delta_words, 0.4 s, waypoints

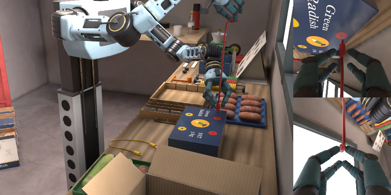R 311 132 1136, 66 67 33, -45 0 89, 8, tips 19 -12 131, 19 13 132, -19 6 130, -19 -6 130. L 278 458 1120, 7 71 -70, 99 0 10, 23, tips 19 20 131, 19 -19 131, -19 -19 131, -19 19 131. Base. Camera 635, 0 37 93, 100 0 0

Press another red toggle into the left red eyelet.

R right 0 close 8t500506498i498491496m500494498r500506498 L near 3 open 1t500500500i500500500m500500500r500500500 B500500500
